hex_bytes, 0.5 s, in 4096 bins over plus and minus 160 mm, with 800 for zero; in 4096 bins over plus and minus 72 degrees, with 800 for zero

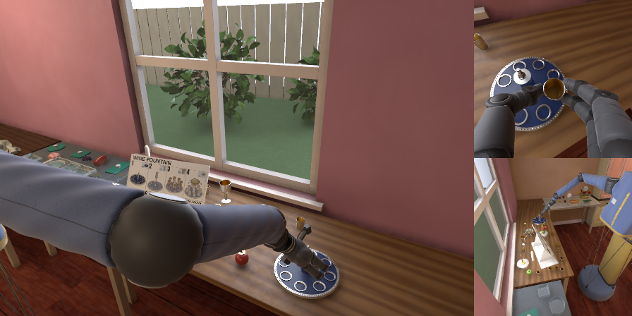R 227 781 773, 56 77 32, 52 -2 -86, 28, tips 0 -26 176, 15 26 178, -15 25 178. Base. Camera 898, -2 44 90, 100 4 0

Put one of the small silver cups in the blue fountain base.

7208839CC7F07FB80FD5C800800800800800800800800800800800800
